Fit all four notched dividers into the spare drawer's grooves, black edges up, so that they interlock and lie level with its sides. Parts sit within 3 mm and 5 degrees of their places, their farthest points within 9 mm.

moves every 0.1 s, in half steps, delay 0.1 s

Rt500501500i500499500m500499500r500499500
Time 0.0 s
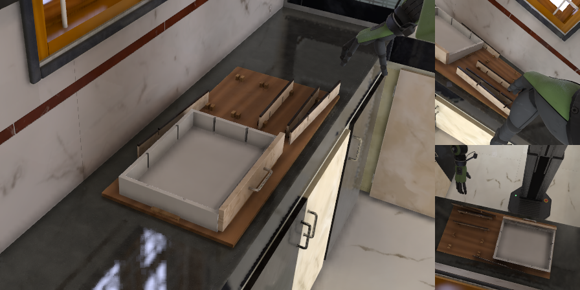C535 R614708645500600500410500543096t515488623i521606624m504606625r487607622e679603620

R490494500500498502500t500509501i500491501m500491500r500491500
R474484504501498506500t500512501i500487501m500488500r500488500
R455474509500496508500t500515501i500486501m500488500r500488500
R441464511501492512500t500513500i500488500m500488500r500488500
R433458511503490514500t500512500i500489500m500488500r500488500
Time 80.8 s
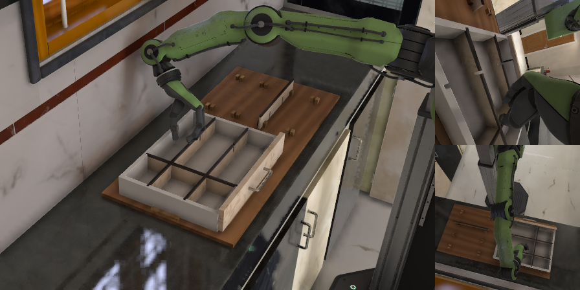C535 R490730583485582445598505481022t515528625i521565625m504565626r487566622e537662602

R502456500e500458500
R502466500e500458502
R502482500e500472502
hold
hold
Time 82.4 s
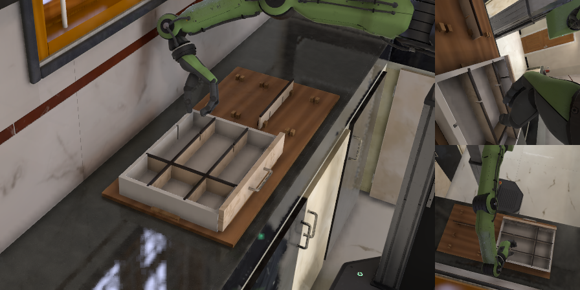C535 R500721603483582445597506478022t515528625i521565625m504565626r487566622e546651619

B439501490
B435501489
B433501489
B432501488
B432501488
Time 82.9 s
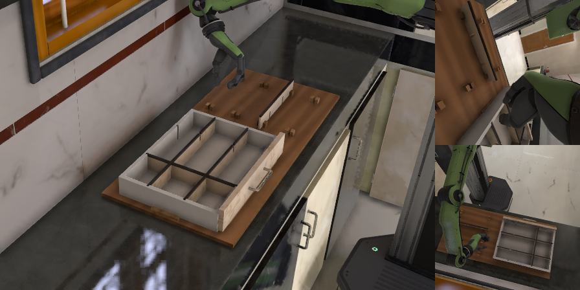C535 R519721641480582446596506474022t515528625i521565625m504565626r487566622e565651654

B433501489
B435501490
B439501490
B444501491
B450501492
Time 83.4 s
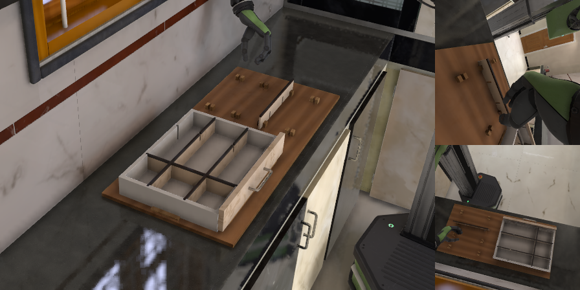C535 R540721679478582447595506470022t515528625i521565625m504565626r487566622e587651689

B457500493
B465500495
B473500495
B482500496
B491500498
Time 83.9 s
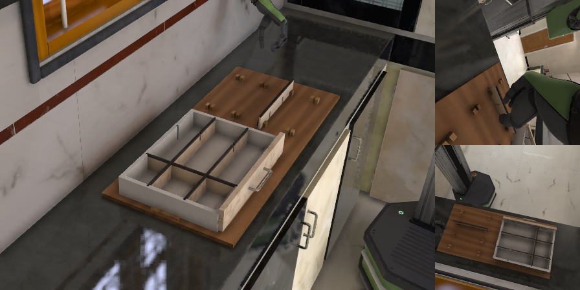C535 R553721699477582447594506468022t515528625i521565625m504565626r487566622e601651711

hold
hold
hold
hold
hold
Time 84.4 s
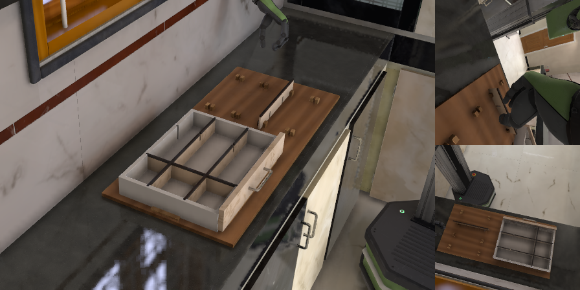C535 R553721700477582448594506467022t515528625i521565625m504565626r487566622e603651713

hold
hold
R498504474502496500500
R497508447504492499500
R498510420507490496500
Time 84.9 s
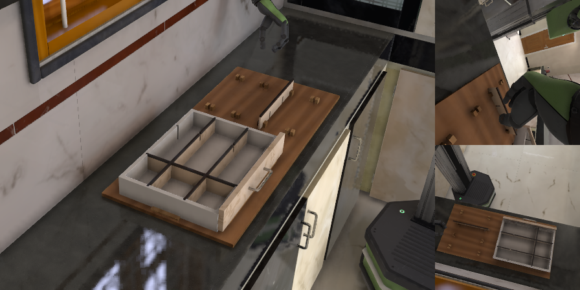C535 R553722696478582448595506469022t515528625i521565625m504565626r487566622e602650712

R502514401509490496500
R506516393510492498500
R513514398510494498500
R518510407511496495500
R519508419512500497500
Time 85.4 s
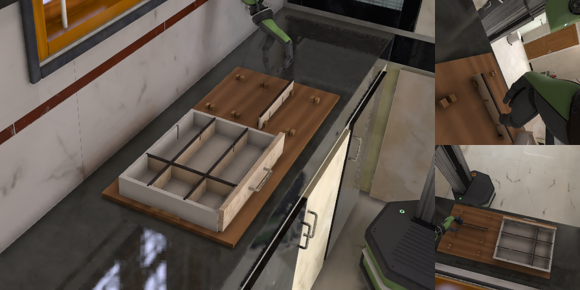C535 R555726670484588454597505477022t515528625i521565625m504565626r487566622e597643700

R515506438508504498500
R513502460506506499500
R508500482
R503500495
hold
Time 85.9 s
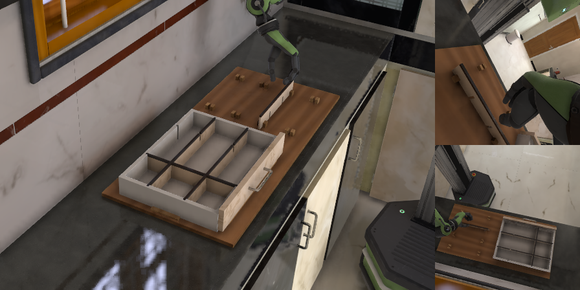C535 R558727658485591460597505475022t515528625i521565625m504565626r487566622e596639693

hold
R500502500
R500514500e500516500
R500532500e500534500
R500546500e500544500
R498552500e500546500
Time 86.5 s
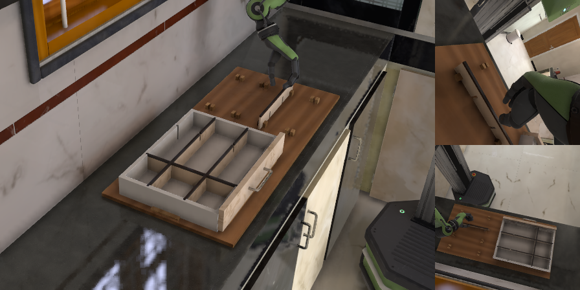C535 R558732658485590460597505475022t515528625i521565625m504565626r487566622e596642693

R500550500e500544500
R500546498e500544500
R500542498e500542500
R498534499e500542498
R498518500e500524500
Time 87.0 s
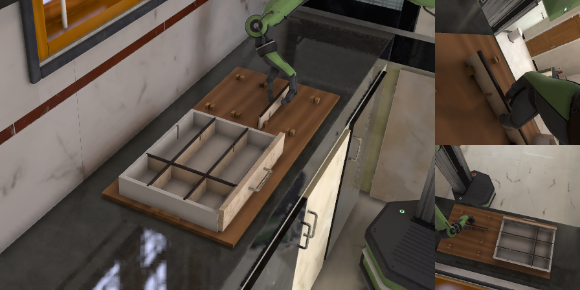C535 R558746658485590460597505475022t515528625i521565625m504565626r487566622e596655693

hold
hold
hold
hold
R500500500t500503500i500498500m500498500r500498500
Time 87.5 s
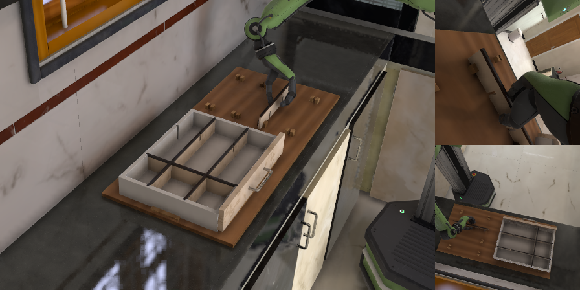C535 R558747658485590460597505475022t515528625i521565625m504565626r487566622e596658693

Rt500506500i500495500m500494500r500495500
Rt500506500r500495500
Rt500506500i500495500m500494500r500495500
Rt500505500i500495500m500494500r500495500
Rt500505500i500495500m500494500r500495500
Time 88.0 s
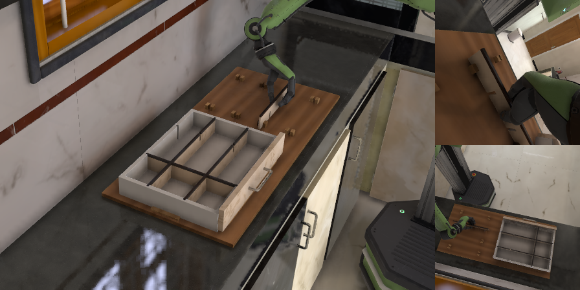C535 R558747658485590460597505475009t515535625i521560626m504558626r487560622e596658693

Rt500505500i500494500m500494500r500495500
Rt500504499i500498499m500499499r500493500
Rt502518493i499490496m500496497r500495500
Rt504531484i498483492m500493495
Rt505535480i498478489m501490494
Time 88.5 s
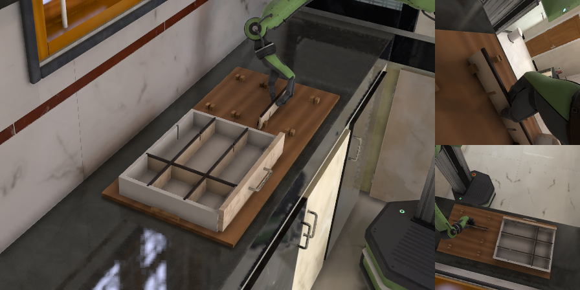C535 R558747658485590460597505475001t515540624i521557626m504554625r487551622e596658693

Rt504533481r501494497
Rt504533482i499477489m501489494r502493497
hold
Rm499489495
Rt505534482
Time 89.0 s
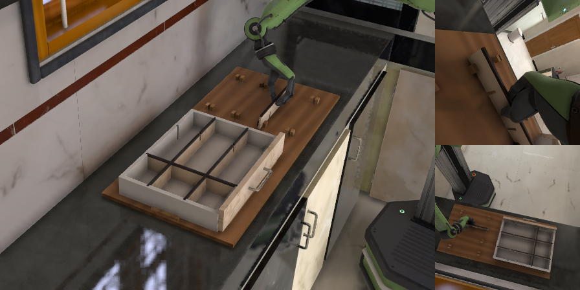C535 R558747658485590460597505475000t516540624i522556625m505553625r488550622e596658693

Rm500490495
Rt504534482r500495498
Rr500496498
Rt503534481
Rt502534481
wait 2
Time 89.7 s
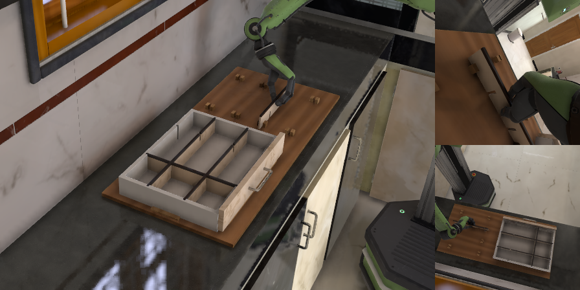C535 R558747658485590460597505475000t516540624i522556625m504553625r488550622e596658693

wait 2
R500498500
R500488500e500490500
R502472500e500474500
R502458500e500460500
R502448500e500454500
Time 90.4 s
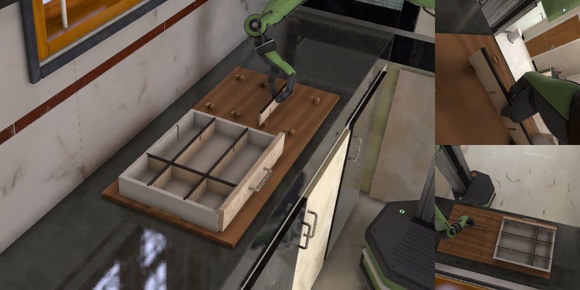C535 R558743658485590460597505475000t516540624i522556625m504553625r488550622e596655693

R502442500e500454500
R502448500e500456500
R502452501e500456500
R502454501e500458500
R504462501e500458500
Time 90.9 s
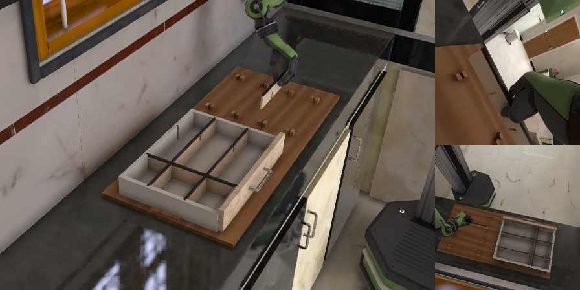C535 R558728658486590460597504475000t516540624i522556625m504553625r488550622e596642693

R504476501e500468500
Re500486500
hold
R498500499
hold
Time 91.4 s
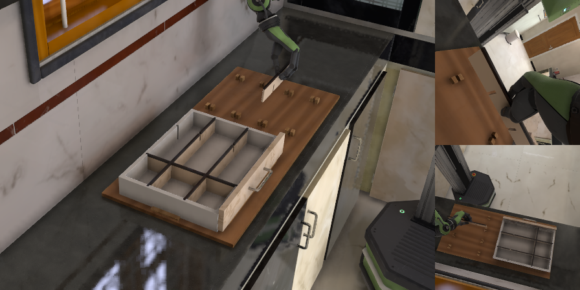C535 R558725658485590460597505475000t516540624i522556625m504553625r488550622e596635693

hold
B500500502
B500500509
B500500515
B500500513
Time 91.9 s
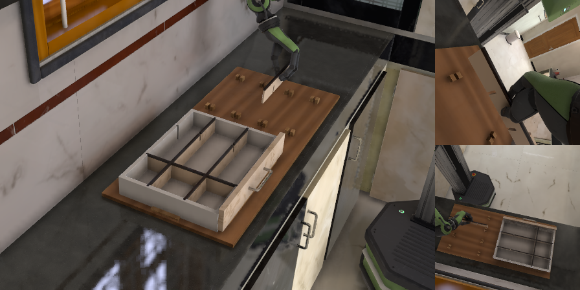C535 R558724655485590460597505476000t516540624i522556625m504553625r488550622e596635692

B503500511
B511500520
R500500498 B522501537
B530501552
R499502486 B533502558
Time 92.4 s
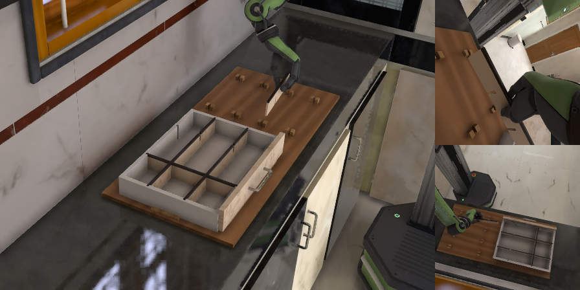C535 R556724635489590458599505486000t516540624i522556625m504553625r488550622e591635677

B532502557
B526501546
R502496508 B517501529
hold
R500498508
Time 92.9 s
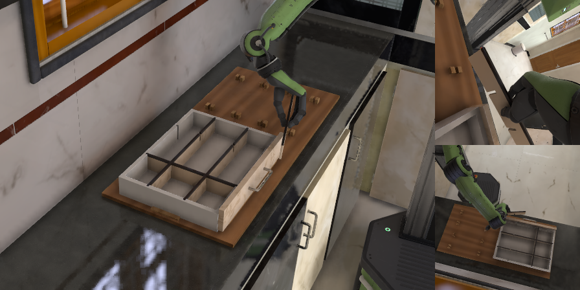C535 R557724594497591458600505503000t516540624i522556625m504553625r488550622e583635639

hold
R500498502
hold
hold
hold
